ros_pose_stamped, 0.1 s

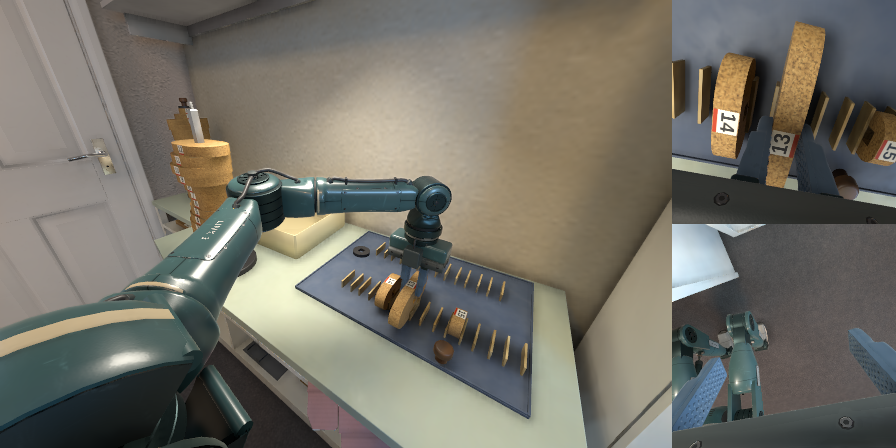R 301 -358 222, 0 0 -100, 0 -100 0, 110. L 521 221 71, -1 1 -100, 9 -100 -1, 21. Base. Head 42 26. Camera 98 61 428, 67 60 -44, 67 -74 0
right_pose: {position: {x: 0.3005, y: -0.3583, z: 0.2217}, orientation: {x: 1.000, y: 0.000, z: 0.000, w: 0.001}}
right_gripper: {position: 0.1100}
left_pose: {position: {x: 0.5210, y: 0.2207, z: 0.0712}, orientation: {x: -0.999, y: -0.046, z: 0.004, w: 0.003}}
left_gripper: {position: 0.0211}
base: {forward: 0.0000, left: 0.0000, turn_left: 0.000}
head: {pan: 0.734, tilt: 0.453}

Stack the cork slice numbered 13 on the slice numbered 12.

left_pose: {position: {x: 0.5211, y: 0.2221, z: 0.0872}, orientation: {x: -0.999, y: -0.046, z: 0.004, w: 0.003}}
left_gripper: {position: 0.0162}
head: {pan: 0.732, tilt: 0.454}
